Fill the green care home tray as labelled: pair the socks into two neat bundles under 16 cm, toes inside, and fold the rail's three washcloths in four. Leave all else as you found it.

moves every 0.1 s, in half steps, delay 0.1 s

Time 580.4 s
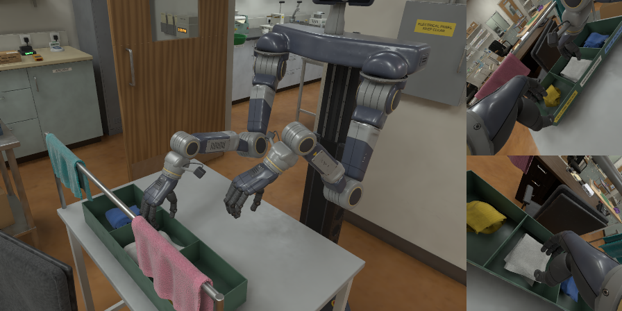C527 R450662459505600504428506431043t515518624i521576626m504576625r488576621l473578610e517633530 L508637440492600497594509533043t515482624i521424625m504424625r487424622l473422609e586642474

R522426504494500505500
R525426504494500505500
R525426504492500504500e511492486
R527426500490500503500
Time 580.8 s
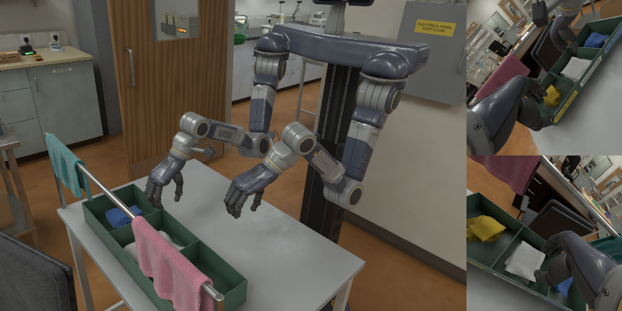C527 R455646460500600499428500431043t515518624i521576626m504576625r488576621l473578610e519633529 L508637440492600497594509533043t515482624i521424625m504424625r487424622l473422609e586642474

R527428500490500503500
R527434500492500504500
R526444499493500502500
R518460499494500501500
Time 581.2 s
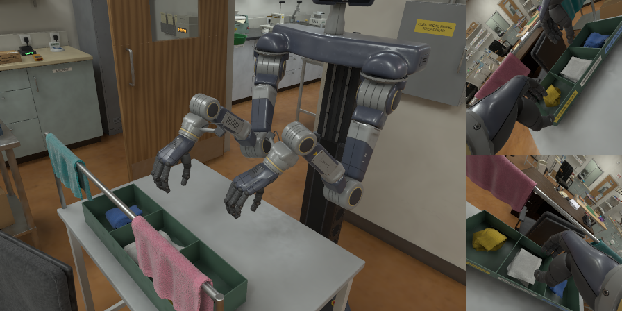C527 R460632459497600492428493431043t515518624i521576626m504576625r488576621l473578610e521631526 L508637440492600497594509533043t515482624i521424625m504424625r487424622l473422609e586642474

R510476500
R506490502
hold
hold
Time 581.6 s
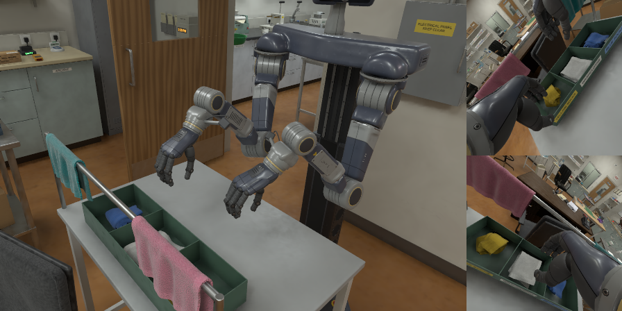C527 R462627459497600491428492431043t515518624i521576626m504576625r488576621l473578610e521630524 L508637440492600497594509533043t515482624i521424625m504424625r487424622l473422609e586642474

hold
R500498500t500499500i500501500m500501500r500501500l500501500 L503494500t500501500i500499500m500499500r500499500l500499500
R501494498497500500500 L502490494500500503500
R502486494 L501482486502498504500l500499500
R504480491496498499500 L501476478502494504500
R505474486494498501500 L502466467502492504500
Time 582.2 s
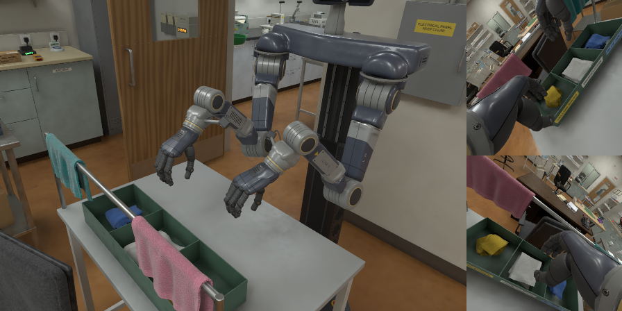C527 R462626458497599490428491431045t515517624i521576626m504577625r488577621l473579610e521629524 L508635439490600498594510533045t515483624i521423625m504423625r487423622l473421609e585642473

R504468481493500500500 L504458458502490507500
R505464474492500501500 L503450452503490510500
R504462471492498501500 L500448447504488511500
R504462468490498500500 L496448445506488509500
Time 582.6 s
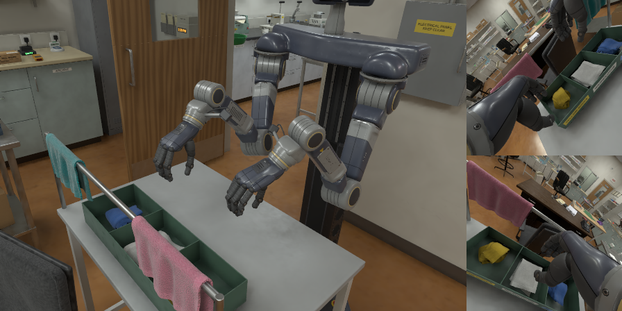C527 R463620453497599485428487431045t515517624i521576626m504577625r488577621l473579610e521626520 L508627430486599499591514540045t515483624i521423625m504423625r487423621l473421609e581638467

R502464467490500500500 L496452445506488509500
R502468464490500500500 L494456445504488511500
R502470464490498500500 L492458447504488511500
R502474464490498500500 L491464446504486511500
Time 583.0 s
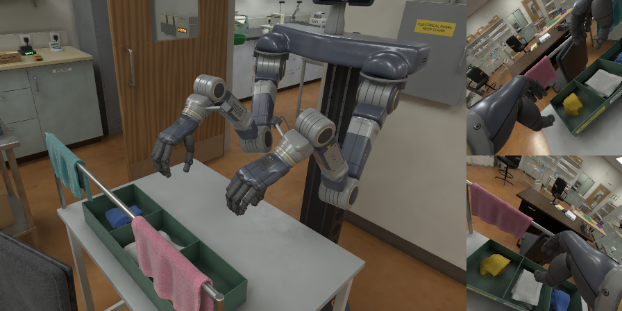C527 R464612445497597478429483432045t515517624i521576626m504577625r488577621l473579610e520621516 L507617417478598502586518548045t515483624i521423625m504423625r487423621l473421609e576632459

R500478463492500501500 L488470446503486510500
R500482457492500501500 L485474446501490508500
R498484453 L482476444501492506500
R497486448496500502500 L479480442499492504500
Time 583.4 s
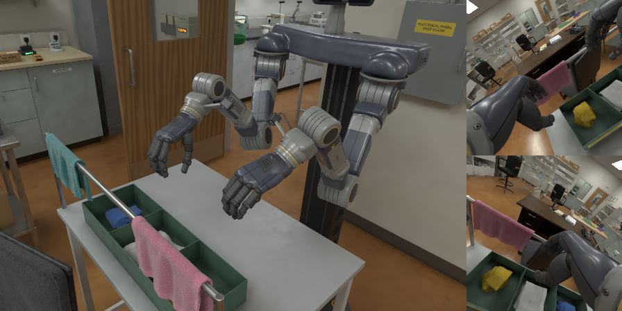C527 R464607434497596471430478432045t515517624i521576626m504577625r488577621l473579610e519615512 L503609403471596502579523557045t515483624i521423625m504423625r487423621l473421609e572624452

R495486444496500502500 L477480438498492503500
R494488438496500502500 L474482435498492503500
R494488435496500502500 L471482436498492503500
R492490437 L470484440498494503500
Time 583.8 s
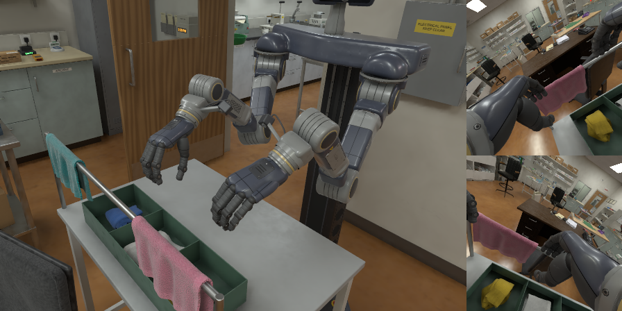C527 R463605422497595470430476433045t515517624i521577626m504577625r488577621l473579610e517608508 L499606390469595501576524561045t515483624i521423625m504423625r487423621l473421609e570618447

R490490440496500502500 L470484443498494503500
R487490448496500502500 L471488448498492503500
R486492455496500502500 L474490458498492503500
R485496466 L476494469498494503500
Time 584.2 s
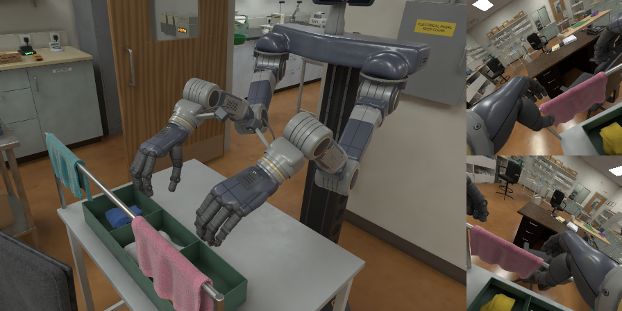C527 R460603408496595468430474433045t515517624i521577626m504577625r488577621l473579610e513597504 L492603376467594498572526564045t515483624i521423625m504423625r487423621l473421609e567608442

R486502479496500502500 L480500480
R488516489 L484516488499498502500
R489532494 L489532494
R492538497 L494538498
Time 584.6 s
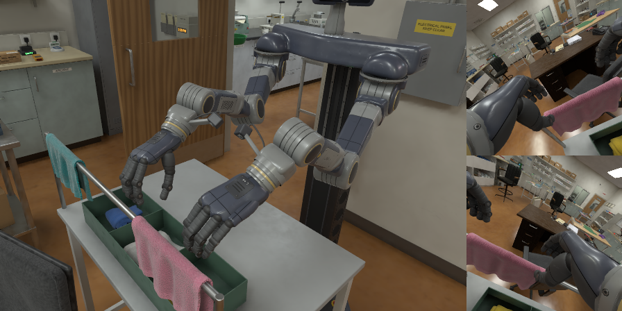C527 R457604401495594467431472433045t515517624i521577626m504577625r488577621l473579610e510591503 L488604370466594497570528566045t515483624i521423625m504423625r487423621l473421609e565603441

R496534499 L496532499
R499520502 L497520500
R501510506 L500510503
hold
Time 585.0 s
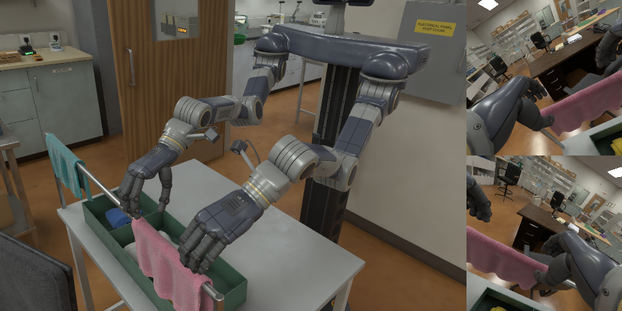C527 R456611400495594466431472433045t515517624i521577626m504577625r488577621l473579610e509592504 L486611369466594497570528566045t515483624i521423625m504423625r487423621l473421609e565606442

hold
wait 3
L499498504
R500498507 L501498506
hold
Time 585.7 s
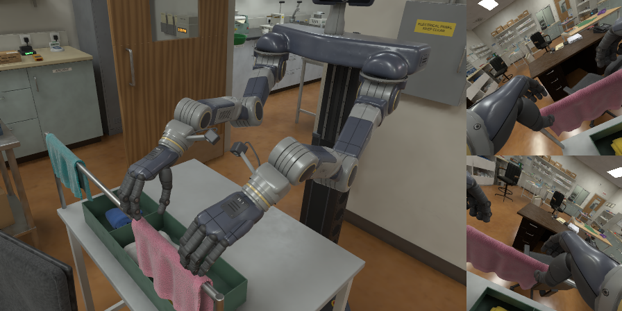C527 R456612400495594466431472434045t515517624i521577626m504577625r488577621l473579610e509593504 L486612369466594497569528566045t515483624i521423625m504423625r487423621l473421609e565606442

L501498506
R501498506
hold
R501500506
R499508504 L499506502
R496516502 L497516498
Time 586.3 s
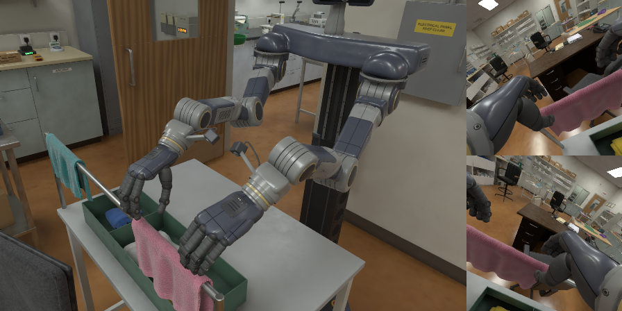C527 R456612400495594466431472433045t515517624i521577626m504577625r488577621l473579610e509593504 L486612369466594497569528566045t515483624i521423625m504423625r487423621l473421609e565606442

R493522502 L495522496
R493522502 L497524498
R496522502 L496522499
R496520502 L496522499
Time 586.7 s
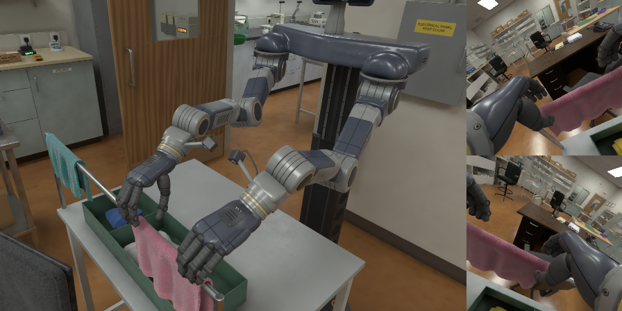C527 R455617400495594466431472433045t515517624i521577626m504577625r488577621l473579610e508593505 L485617368466594497569528566045t515483624i521423625m504423625r487423621l473421609e566607443

R495522504 L497520498
R495520504 L497520498
R498512503 L497512500
hold
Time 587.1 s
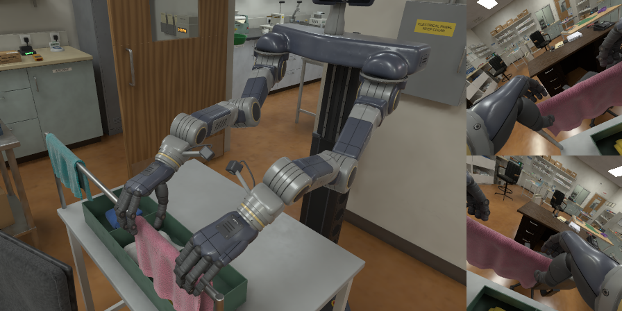C527 R453622399495594466431472433045t515517624i521577626m504577625r488577621l473579610e507593505 L484622367466594497569528566045t515483624i521423625m504423625r487423621l473421609e566607443

hold
hold
L502498504
Rt500504500i500495500m500496500r500496500l500498500 Lt500496500i500504500m500504500r501504500l500504500
Rt500505500m500495500l500497500 Lt500495500i500505500m500505500r501505500
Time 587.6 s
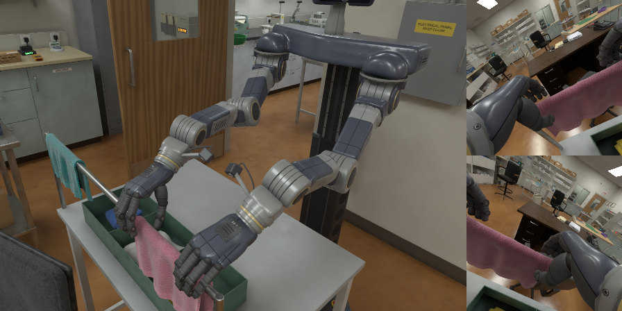C527 R453622399495594466431472434043t515518624i521575626m504576625r488576621l473579610e507593505 L484622367466594497569528566043t515482624i521424625m504424625r487424622l473422609e566607443

Ri500495500m500495500r500496500 Li500505500m500505500r500505500l500505500
Rt500504500i500494500m500495500r500496500l500497500 Lt500496500i500505500m500505500r500505500l500505500
Rt500503500i500494500m500495500r500496500 Lt500497500i500505500m500505500r500505500l500505500
Rt500503500i500494500m500495500r500496500l500497500 Lt500497500i500505500m500505500r500505500l500505500
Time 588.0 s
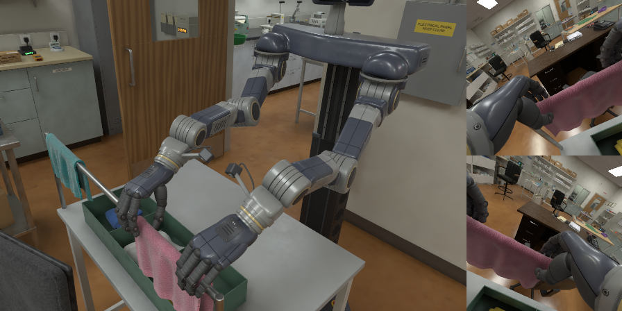C527 R453622399495594466431472434032t515522624i521569626m504570625r488571621l473575610e507593505 L484622367466594497569528566032t515477624i521430625m504430625r488430621l473428609e566607443

Rt500503500i500494500m500495500r500496500l500497500 Lt500497500i500505500m500505500r500505500l500505500
Rt500503500i500494500m500495500r500496500l500497500 Lt500496500i500505500m500505500r500505500l500505500
Rt500504500i500494499m500495500r500496500l500496500 Li500505500m500505500r500505500l500505500
Rt500504500i500493499m500495500r500496500l499496500 Lt500496500i500506500m500505500r500505500l500505500
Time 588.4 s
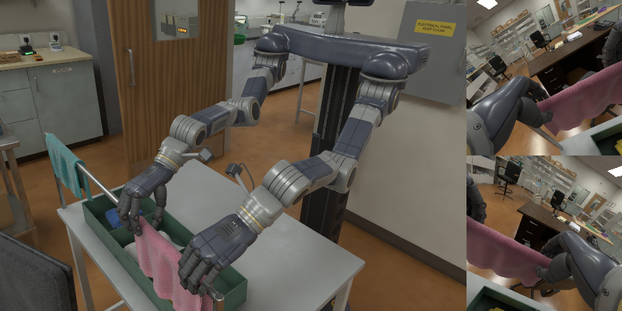C527 R453622399495594466431472434023t515525624i521563626m504564625r488566621l473572610e507593505 L484622366466594497569528566023t515474624i521436626m504436625r488436622l473434609e566607443

Rt500504500i500493499m500495500r500496500l499496500 Lt500496500i500506500m500506500r500505500l500505500
Rt500505500i500498500m500494500r500496500l500495500 Lt500495500i500507499m500506499r500506500l500505500
Rt500507500m500493499r500496500l500494500 Lt500494500i500509499m500507499r500506499l500505500
Rt500503500i499496499m500497499r500495500l500493500 Lt500498500i500504499m500508499r500507499l500505500
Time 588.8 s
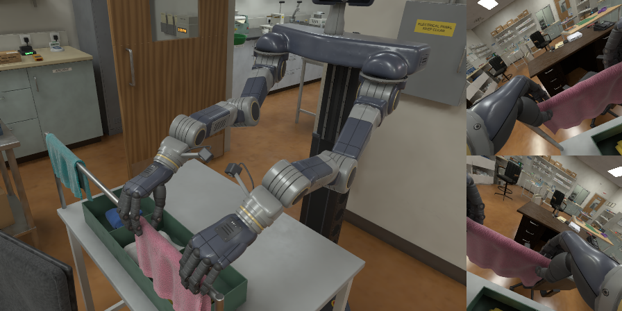C527 R453622398495594466431472434021t515526625i522562626m503561627r488562621l472566610e507593505 L484622366465594496569528566019t515472625i521438627m504439627r487440623l473440609e565607443

Rt500510498i499491498m501495498r500490500l500489500 Lt501491498i500508498m500505498r500509499l500506500
Rt501518495i499487496m501493497r500490500l500490499 Lt501483495i499512496m501507496r501505498l500505500
R504502508t502522493i499486495m501491496r500495498 Lt502477493i499515495m501508496r501507497l500502499
Rr501493497l501498499 Lr501507497l500503499
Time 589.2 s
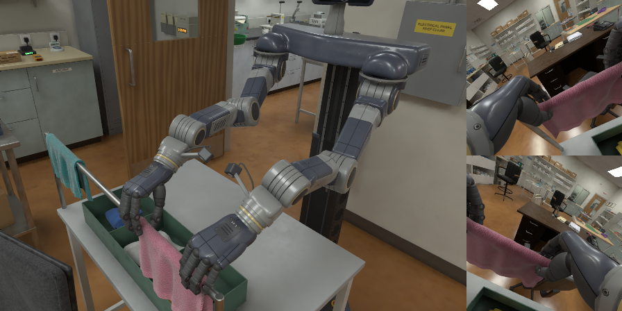C527 R453622398494594466431472433019t515526625i521560626m504560626r487559624l472555609e507593505 L484622366466594496570528566017t515472625i521440627m504441627r487442623l472445610e565607443

Lr501506498
Rr501494498 Ll500502499
Ll501503499
hold
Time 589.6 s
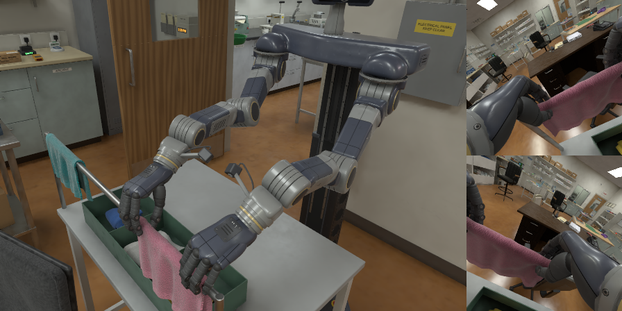C527 R453622398494594466431472433019t515526625i521560626m504559626r487559623l473555609e507593505 L484622366466594496570528566016t515472625i522440627m504441627r487442623l472445609e565607443

Ll500502500
hold
L504500508
R506500509 L504498508l500503499
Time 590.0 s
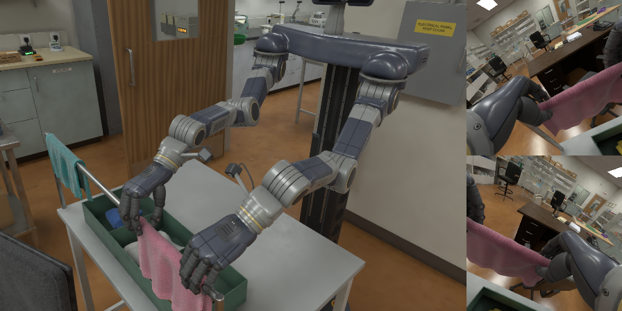C527 R453622398494594466431472433019t515526625i521560626m504559626r487559623l473555609e507593505 L484622366466594496570528566016t515472625i522440627m504441627r487442623l472444610e566607443

R506498509 L504496508
R506496509 L506494509
R507494510 L506494509500498500500
Rm500493497 L506492509
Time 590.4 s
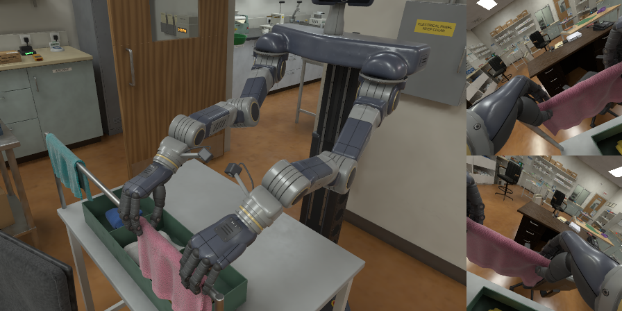C527 R453622398495594467431472433019t515526625i521560626m504559626r487559623l473555609e507593505 L484622366466594497570528566016t515472625i522440627m504441627r487442623l472445610e566607443

R507492510 L506490509
R507490510
L507488510
R508488513 L507486510
R508486513 L507484510
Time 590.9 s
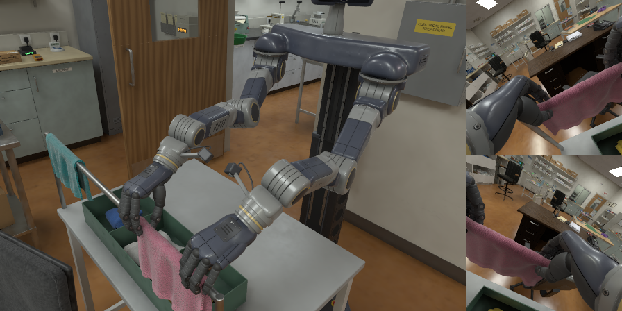C527 R453622398495594467431472433019t515526625i521560626m504559626r487559623l473555609e507593505 L484622366466594497570528566016t515472625i522440627m504441627r487441623l472445610e566608443

hold
R508484513 L509482512
R508482513t501516496i500490497m501494498r500495498l500499500 L509480512
R508482513t500511498i500492498m501495498l499500500 Lr501507497
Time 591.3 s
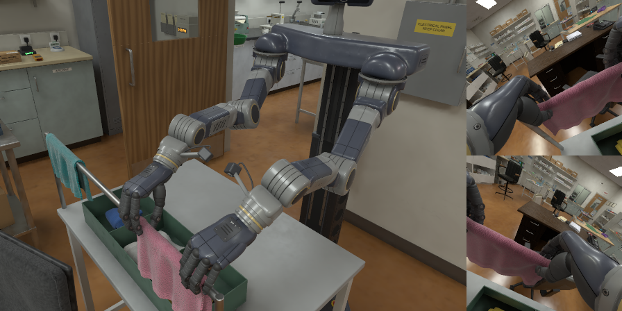C527 R453622398495594467431473433019t515526625i521560626m504560626r487560623l473555609e508594505 L484622366466594497570527566016t515471625i522440627m504440627r487441624l472444610e566608443

R508482513 L509478512
R508482513t501512498r501495498 L509476512
R508482513t501514497i500490497m500494498l501500500 Lt502480494i499514495
R509482514t501516496 L509474512t501486497i499511497m500507497r501506497
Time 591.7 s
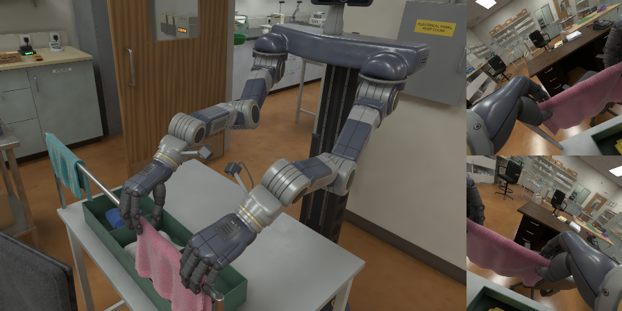C527 R453621398495594467431473433019t515526625i521560626m504560627r487559623l472555609e508594505 L484622366466594497570527566016t515471625i522440627m504440627r487441624l472444610e566608443

R508486513t501517496i499490497m500493498 L509474512t501489497i499509497m500507497r501506498
R506494512t501515496 Li499510497l500501500
R502500507t501511497i499493498m500494498 L504498505t501491498
Rt501512496i500492497m500493497r500498499 L499504502t501493498i500505498m501504498r500503499
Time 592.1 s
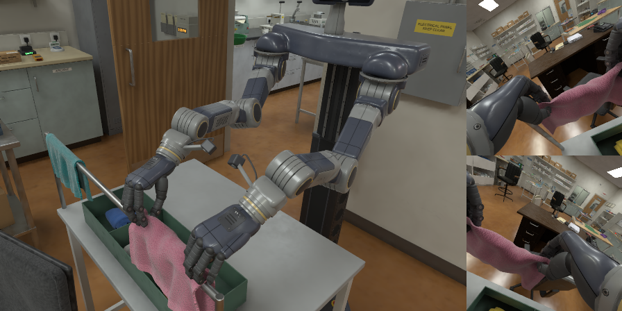C527 R454617400494594466431472434006t515535624i521554625m504558626r487556622l473555609e508594505 L485617368465594496569529566005t515464623i521446625m504443626r487444622l473447609e566607443

R498504503t501513496i500491497m500492497r500498499 L499502502t501492497i500506498
R501500506t501515495i499490497 L502500504t501491497m500504499r500502499l500501500
L504498505t501490497i499507498
R502498507m501493497 Lt501489497
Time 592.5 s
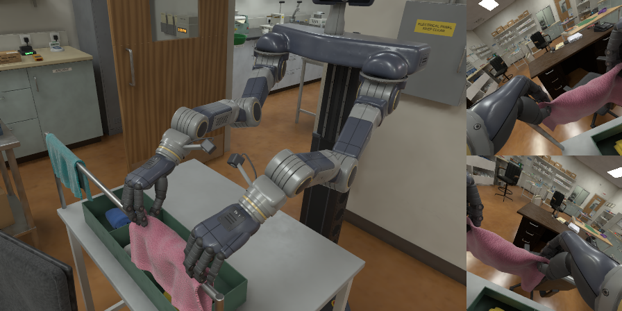C527 R454617399494594466431472434005t515535624i521553625m504556626r487554621l473555609e508593505 L485617367466594496569528566003t516464623i521446625m504445625r488446621l472447609e566607443

R502498507t502516494i500490496m501492497 L502496504t501487496i499508497m501505498l500501500
R502498507 Lt501485495i499509497
Li499510497
Li500510496m500505498l500501500
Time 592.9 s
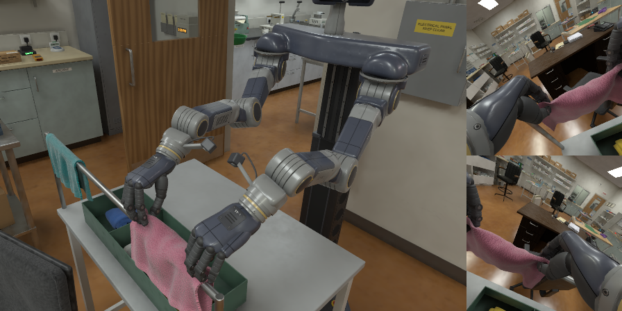C527 R454617400494594466431472434004t515535624i521553626m504555626r488554621l473555609e508594505 L485617367466594496569528566003t515463624i521446625m504446625r488447621l472448609e565607443

Ri499490496 Lt502484495i500510496m500506498
L501498506
Ll500501500
Li499511496
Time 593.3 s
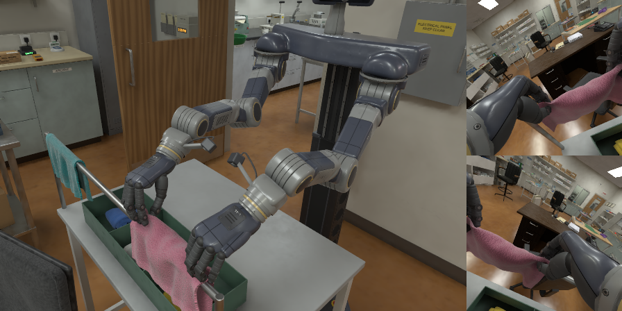C527 R454617400495594466431472434004t516535624i522553625m504555626r488554621l473555609e508594505 L485617368466594496569528567002t516463624i521446626m504446626r488447621l473449609e565607443

Lt501484494
Ll500501500
Lm500506497
hold
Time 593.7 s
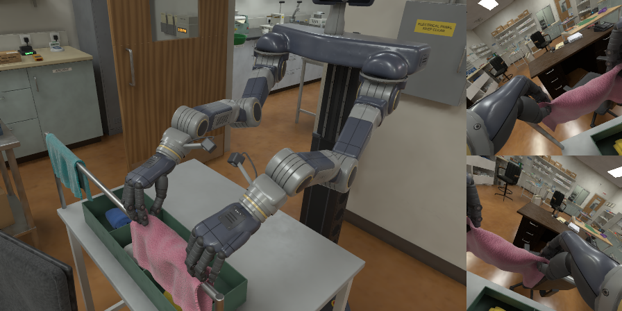C527 R454617400495594466431472434004t516535624i522553625m504555626r488554621l473555609e508594505 L485617368466594496569528566002t516463624i521446626m504446626r488447621l473450609e566607443

Ll500501500
hold
hold
hold
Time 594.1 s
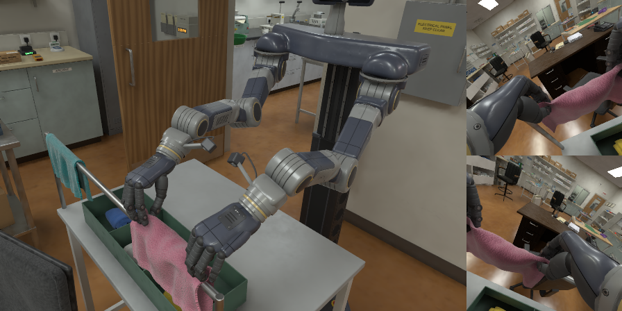C527 R454617400495594466431472434004t516535624i522553625m504555626r488554621l473555609e508594505 L485617368466594496569528566002t515463624i521446626m504446626r488448621l473451609e565607443

hold
hold
hold
hold
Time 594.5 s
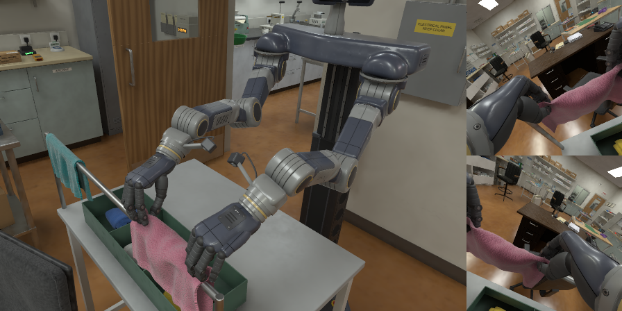C527 R454617400495594466431472434004t516535624i522553625m504555626r488554621l473555609e508594505 L485617368466594496569528566002t515463624i521446626m504446626r488448621l473451609e565607443

hold
R502498507 L502496504
R502494507 L502492504
R502488507 L502486504i499512496
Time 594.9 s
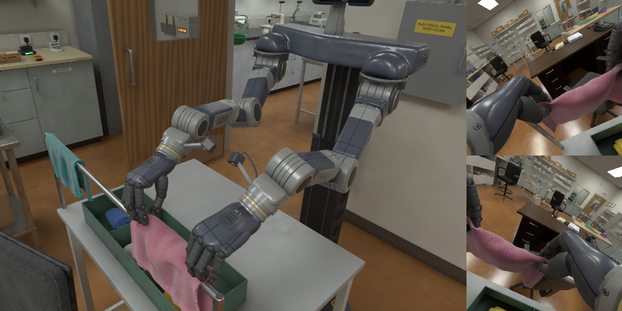C527 R454617400495594466431472434003t516535624i522553625m504554626r488554621l473555609e508594505 L485617368466594496569528566002t515463624i521446626m504446626r488448621l473451609e566607443

R502480507 L504480505
R502472507 L505472506
R504464508 L507466508t501483494m501506497
R508458513 L510458510
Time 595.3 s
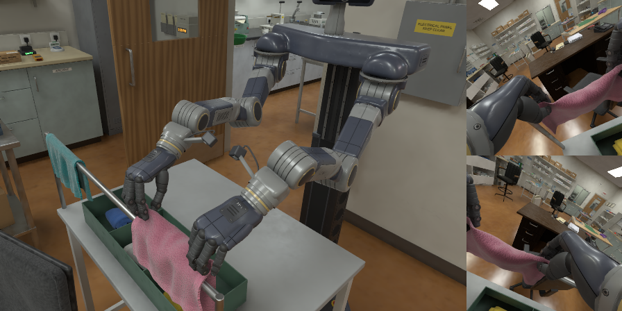C527 R455613400495594466431472433003t516535624i522553626m504553625r488554621l473555609e509593504 L486612368466594496569528567002t516464624i522447626m504446625r488448621l473451609e565606442

R511456516 L512454514
R513454520e509490492 L515450516
R514450521e513490492 L517450520
R518446529 L520446527
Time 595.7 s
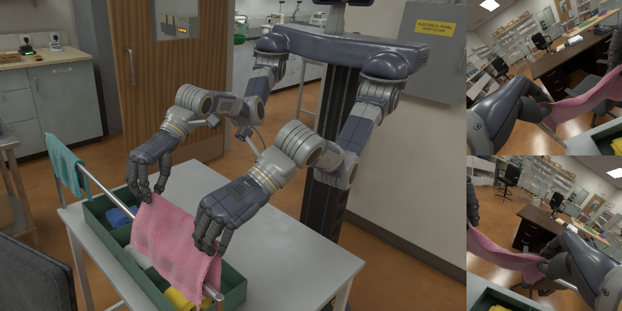C527 R457602403495594466431472434003t516535624i522553626m504553625r488554621l473555609e511592503 L489601371466594496569528567002t516464624i522447626m504446626r488448621l473451609e565603441

R522442537 L522444537
R525448544 L525448544
R527458548 L526458549e507504498
R526476549 L524476551
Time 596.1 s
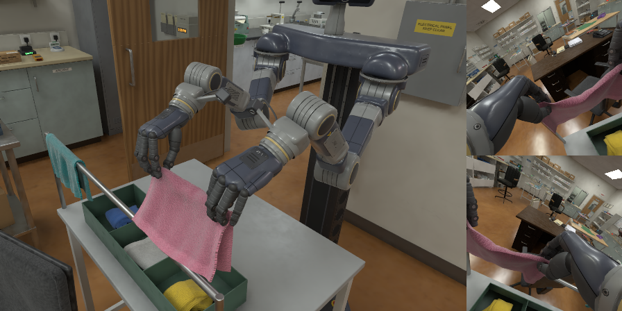C527 R462592410495594466431472434003t516535624i522553626m504553625r488554621l473555609e514594503 L494592378465594496569528567002t516464624i522447626m504446626r488448621l473451609e565604441

R522494551 L523494550
R520508553 L519506552
R517514558 L517512558
R515518564 L515518564
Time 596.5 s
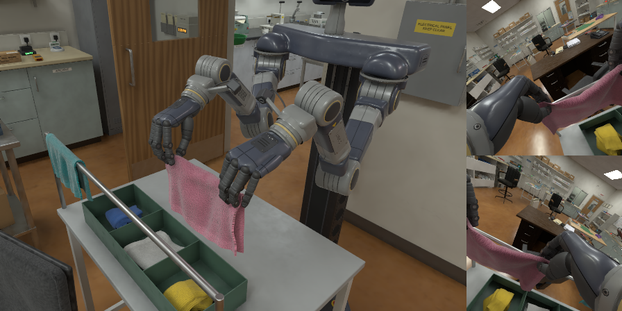C527 R467591421494594466431472434003t516535624i522553626m504553625r488554621l473555609e519602505 L499591388466594496569528567002t516464624i522447626m504446626r488448621l473451609e567609443

R514522565 L512522567
R512526567501500498500 L512526567
R511530566 L511530566
R508532563 L508532563
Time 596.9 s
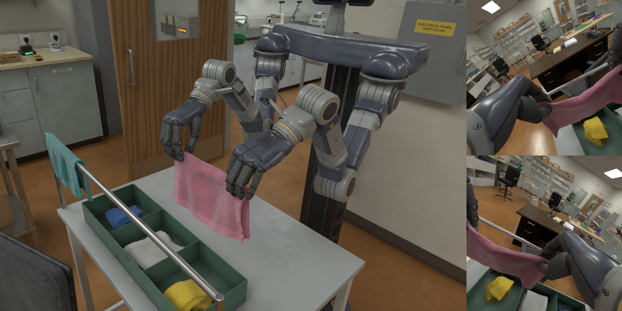C527 R469596435495594466430472434003t516535624i522553626m504553625r488554621l473555609e522613510 L502596402465594496569528567002t516464624i522447626m504446626r488448621l473451609e569619449

R507532560 L507532560
R505532556 L505532556
R505534554 L505532554
R503536552 L503534552
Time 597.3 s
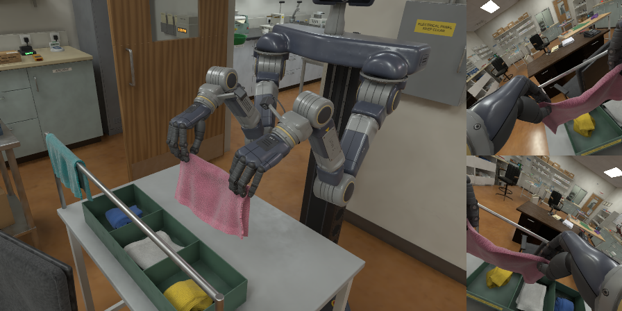C527 R471604447495594466431472434003t516535624i522553626m504553625r488554621l473555609e524623517 L503604414466594496569528567002t516464624i522447626m504446626r488448621l473451609e572628457

R504538551 L503538552
R503540552 L503542552
R502544551 L502544551
R501546548 L500546550
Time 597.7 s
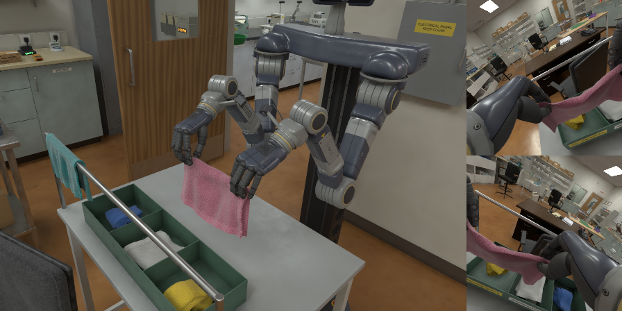C527 R471613458495594466431472434003t516535624i522553626m504553625r488554621l473555609e526631525 L503613425466594496569528567002t516464624i522447626m504446626r488448621l473451609e576635465

R500548547 L501548546
R499550544 L499550544
R499552542 L499552542
R498554539 L498552539
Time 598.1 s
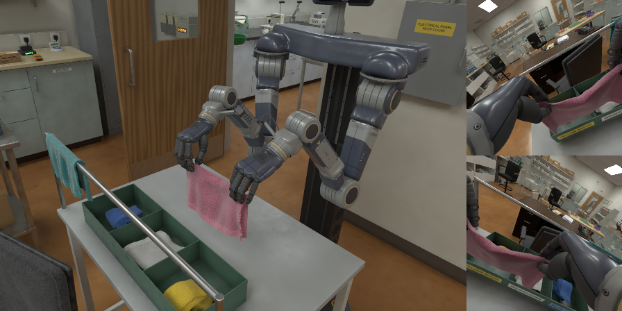C527 R471624468495594466431472434003t516535624i522553626m504553625r488554621l473555609e528640537 L503624435466594496569528567002t516464624i522447626m504446626r488448621l473451609e583642475

R496554535 L498552533
R496554529 L496554529
R496552525 L496554525
R497552520 L497554520
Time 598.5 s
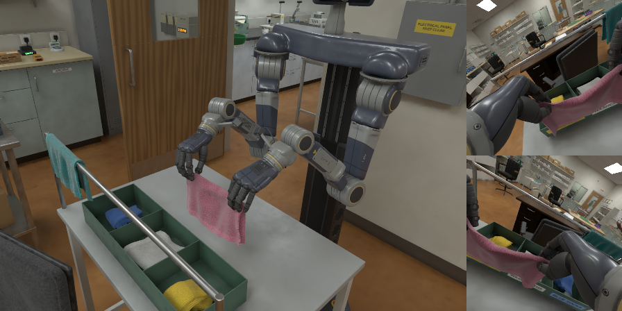C527 R470636475495594466431473433003t516535624i522553626m504553625r488554621l473555609e531645550 L502636442466594496569528567002t516464624i522447626m504446626r488448621l473451609e591646483

R498552519 L498552519
R498550516 L498548516
R498544513 L498544513
R497538510 L497538510
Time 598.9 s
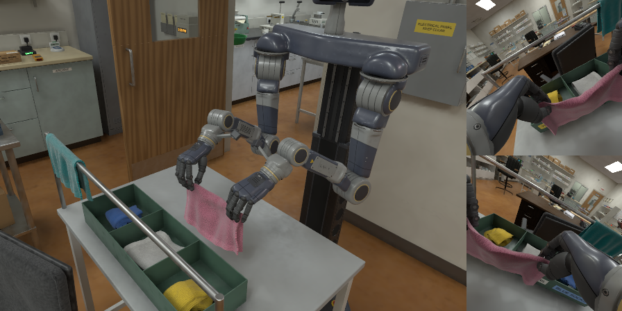C527 R469647478495594466430473433003t516535624i522553626m504553625r488554621l473555609e533648561 L501647445466594496569528566002t516464624i522447626m504446626r488448621l473451609e598648489

R500532507 L498530509
R501524506 L499524504
R502516504 L500518503
R500510503 L500510503
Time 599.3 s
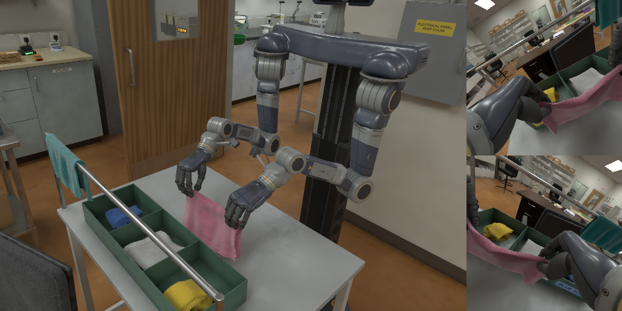C527 R469654480495594466430473434003t516535624i522553626m504553625r488554621l473555609e534649567 L501654447466594496569528567002t516464624i522447626m504446626r488448621l473451609e601649493

R502506501 L500504503
R502502501 L502502501
L502500501
hold
